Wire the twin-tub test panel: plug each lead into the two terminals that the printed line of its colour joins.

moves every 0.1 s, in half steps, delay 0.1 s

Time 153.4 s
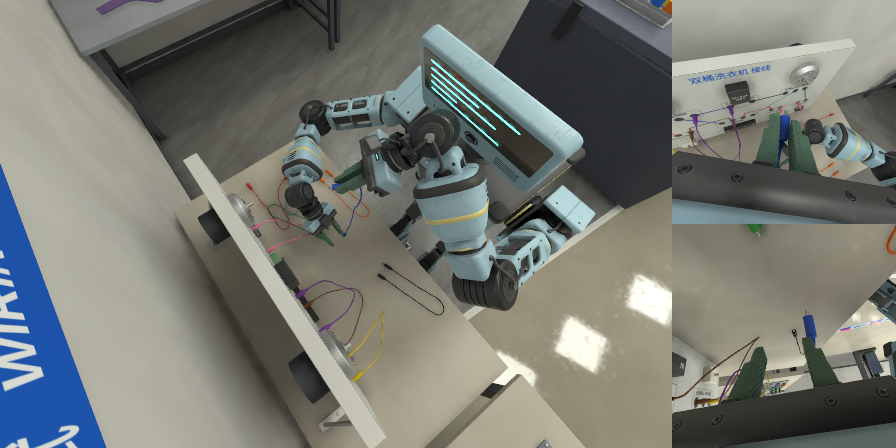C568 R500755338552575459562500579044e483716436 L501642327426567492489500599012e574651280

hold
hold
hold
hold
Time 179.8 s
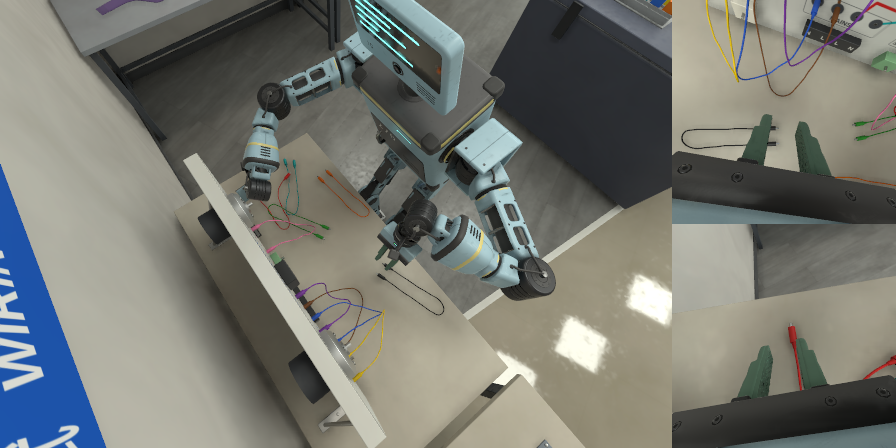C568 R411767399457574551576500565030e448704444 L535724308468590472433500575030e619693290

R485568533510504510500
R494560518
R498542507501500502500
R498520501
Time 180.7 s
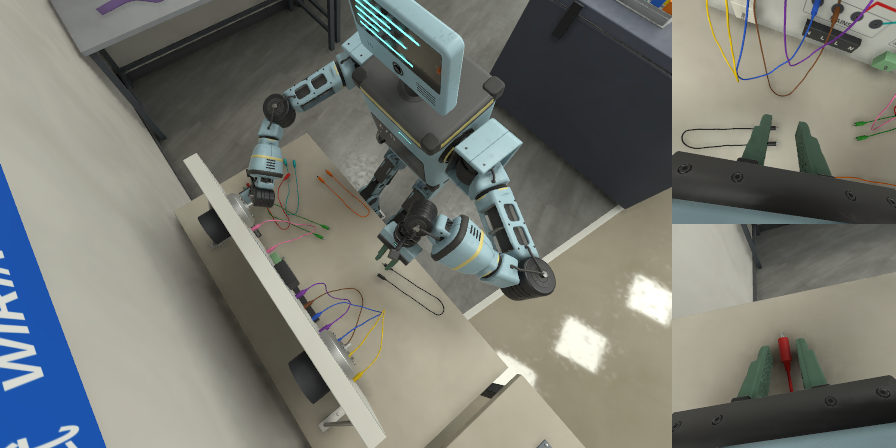C568 R408783407453567558578500563030e451713442 L535724308468590472433500575030e619693290

hold
hold
hold
hold
hold
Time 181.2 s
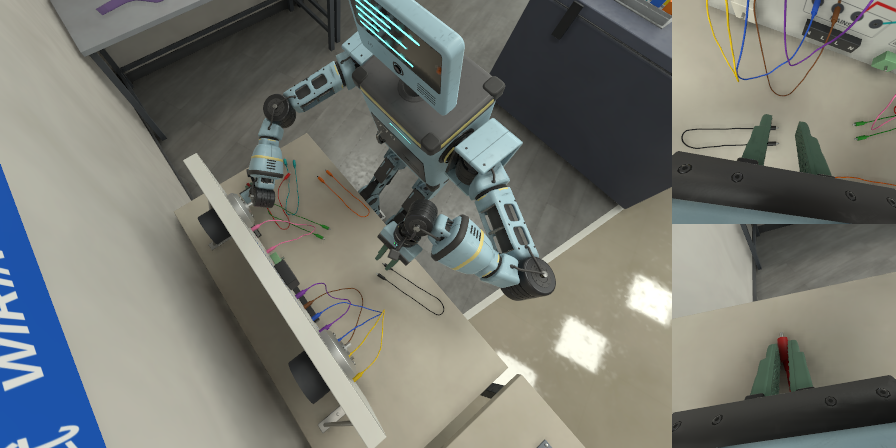C568 R408783407453566558578500563012e451713442 L535724308468590472433500575030e619693290

hold
R500474500 L497498500500500500504
R503442500 L497496503500500500507
R507412502499498498500e478446526 L498492504502496499500
R512400505502492499500e477438532 L501492504505492493504
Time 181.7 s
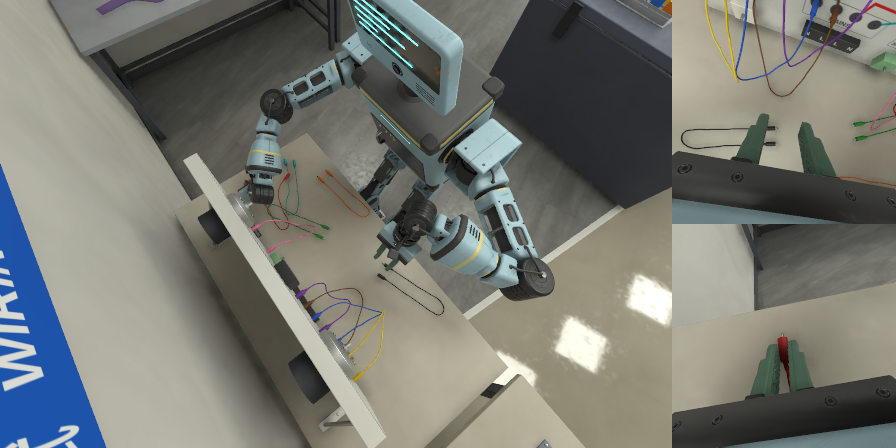C568 R409775407453567558578500563012e449710444 L534723308468590472433500574037e618693289

R508396504500482500500e476426537 L505494506510486490500
R504402505500474500500e481412536 L509496508514480486503
R503406503502468499500e487404534 L510496510519474485500
R504408499502466499500e494410533 L509496514520474484500
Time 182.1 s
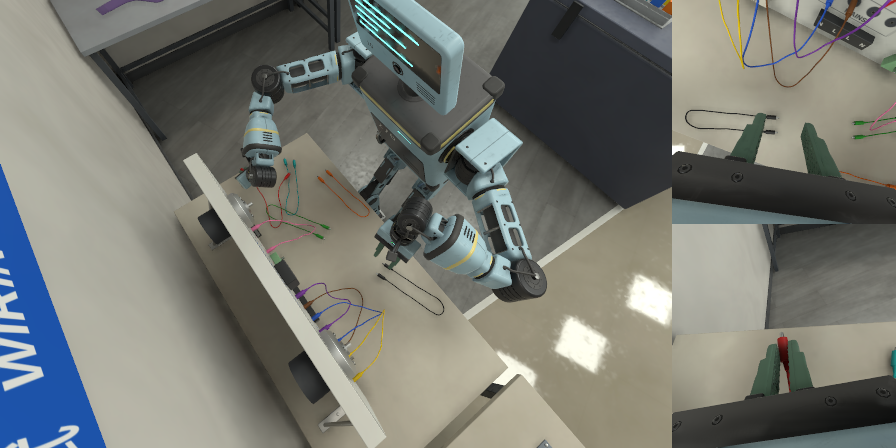C568 R410752407444567549566501575012e444693452 L536722309479595476424500565044e613692289

R506412495502468499500e498428538 L505498516521474485500
R505412493500468500500e500440538 L502494519521474485500e476482496
R508418491500466500500 L499496524523472487500e477476498
R508416488500464500500 L496494527524472488500e483478498
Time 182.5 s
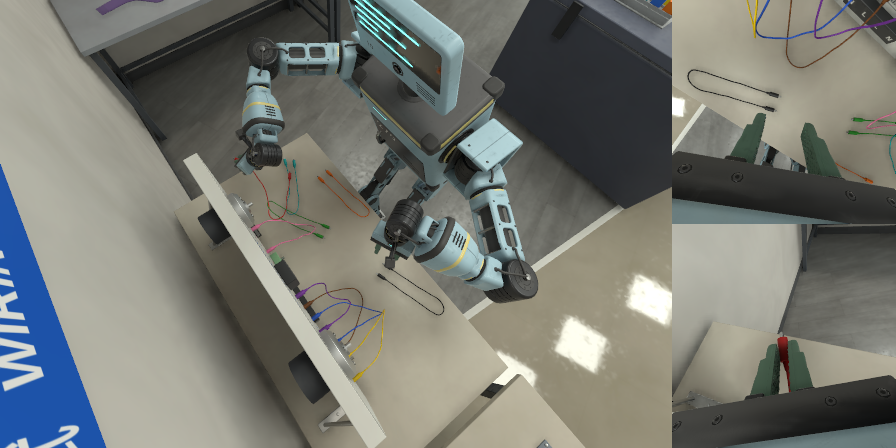C568 R412733406434567533545500589012e443677460 L537721313494599490413500548044e607690288

R510420487500464500500 L493496529525474490500e477488501
R512422483500464500500 L487496531525472490500e476496499
R512422480501466502500 L483496532525472493500
R512424480500466500500 L479496535526474494500
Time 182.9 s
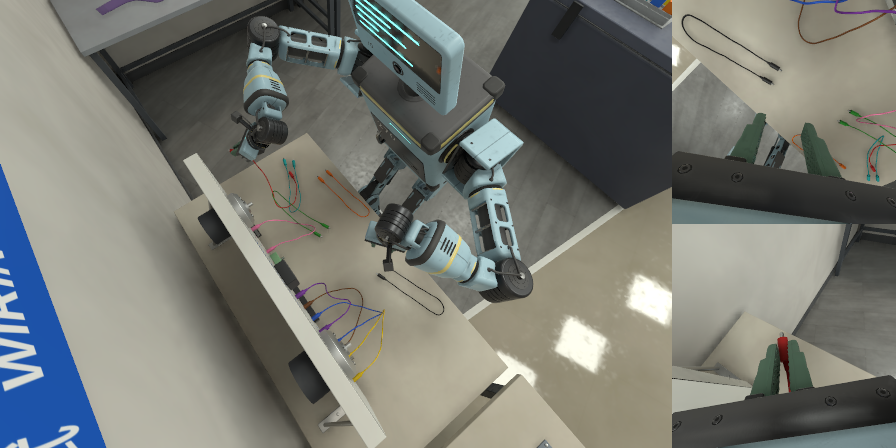C568 R414715402427567514518500598012e444667469 L534720320502600508404500528044e602687288

R515426480500464500500 L475496536526474494500
R516426479500464500500 L468494537526474497500
R518426475500464500500e513470525 L464494538526472500500
R518426475500464500500e511478522 L461496534526474500500
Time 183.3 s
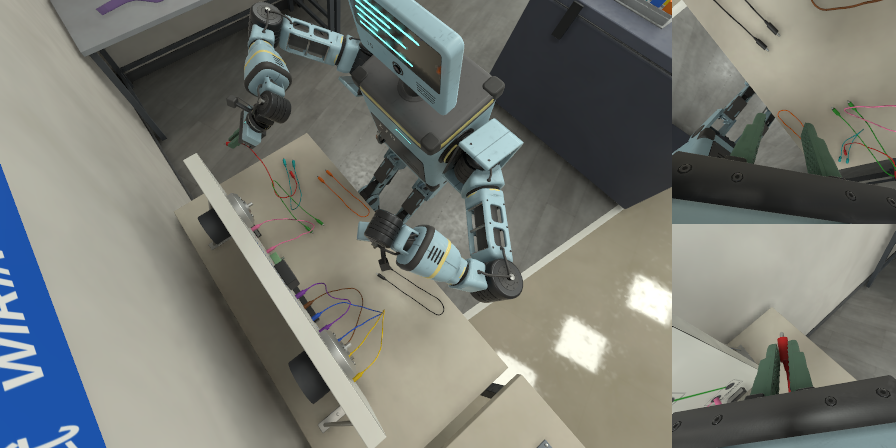C568 R418698398426567493491500600012e446661477 L528719328502596528400500508044e597689288

R520428474500464500500 L458496534526474500500
R520428474500464500500 L451494535525474503500
R521430475502464499500 L448496535525474503500
R522428474500464500500 L447494533524476504500
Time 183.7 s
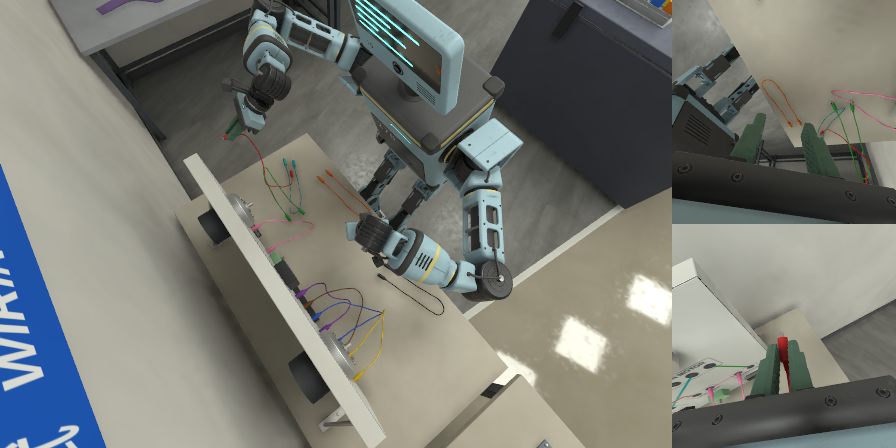C568 R422682392430567473464500593012e449656481 L518718336494589546401500488044e592691288

R524428473500464500500 L443494531522476505500
R525426474500464500500e509482505 L439494532522476508500
R525426474500464500500e511478504 L439496532521478506500
R525426474500464500500 L440496534518482506500
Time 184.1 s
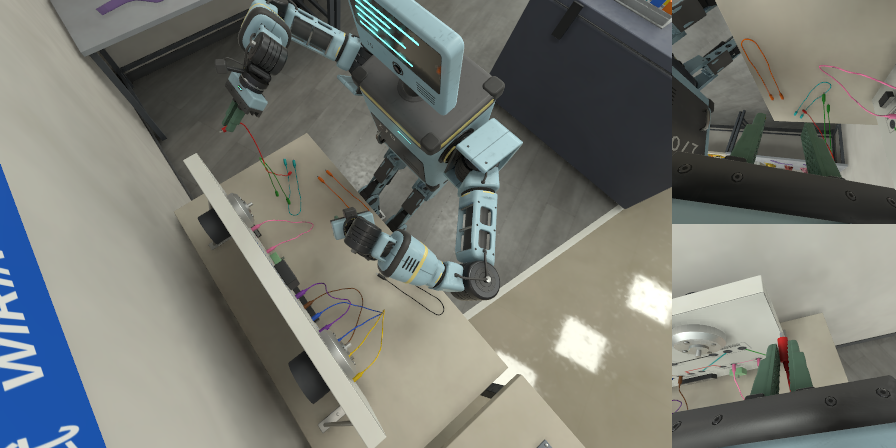C568 R427665386440567456440499580012e450653483 L505716343481579558405500470044e587695289

R527426476499464498500 L442498540509488505500e461502509
R525426477500464500500 L446502544504494502500e450496512
R525422480500464500500 L448502547
R526420481500466500500 L453502546
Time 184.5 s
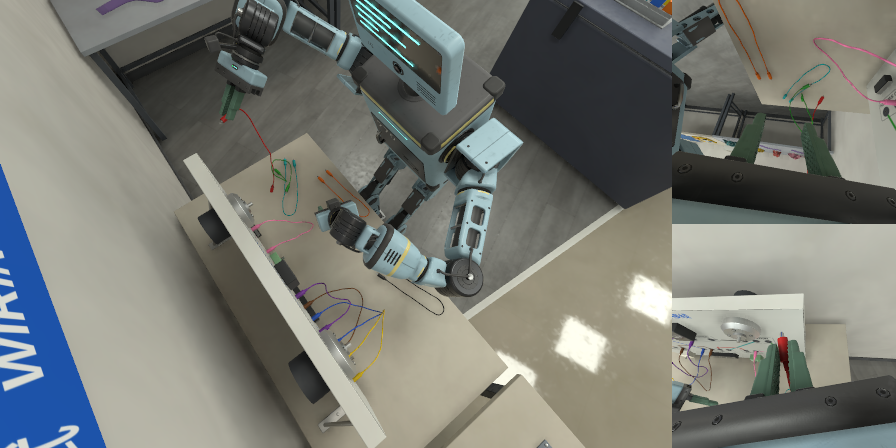C568 R433648381455567441420500561012e452649481 L493716352475574562407500463044e577696291

R524418483500466500500 L462502539
R522414482500470500500e518468465 L471504531
R512410483500482500500e527458457 L476504527
R504408486e536454452 L478504526
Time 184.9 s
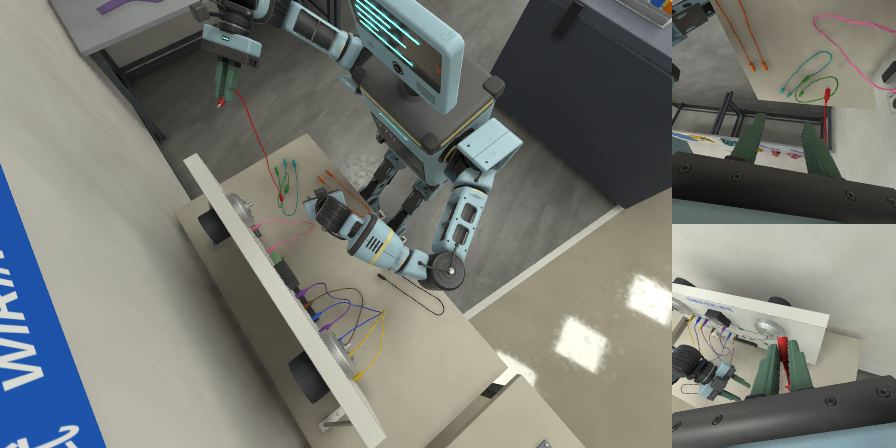C568 R438630377470567432409500540012e455643475 L485717361475575562407500463044e567696295

R505422493e535458458 L479506525
R513434500e533464471 L479506525
R524446504e529468482 L481504524
R529460504 L483508524
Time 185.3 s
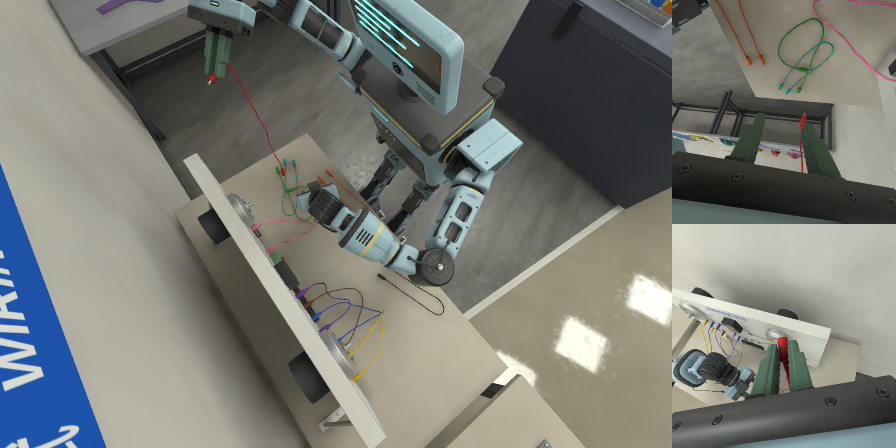C568 R440613376471567432408500539012e463634466 L480718366475574562407500463044e561696298

R534474503 L483508524
R537486504 L485508523
R537494504 L488510520
R537498504 L490510516
